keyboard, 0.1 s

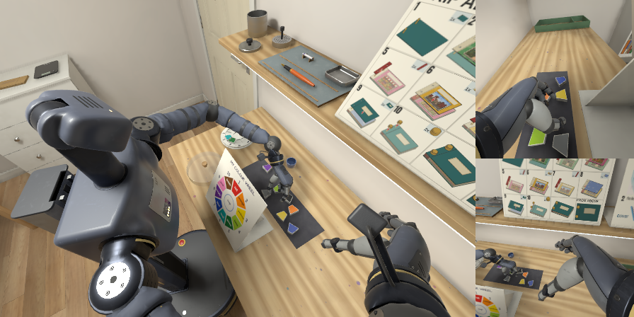R 173 389 133, -19 82 54, 94 0 34, 96, tips 15 -12 123, 21 106 124, 4 106 125, -13 107 122, -28 104 102. L 85 838 453, -33 86 -39, -74 1 67, 30, tips 15 -16 124, 15 -77 125, 6 -43 74, -10 -40 66, -22 -39 60. Camera 915, -8 78 62, 100 10 0

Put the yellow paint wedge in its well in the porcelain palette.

L> d6 f8 s16 i1 e3 l1
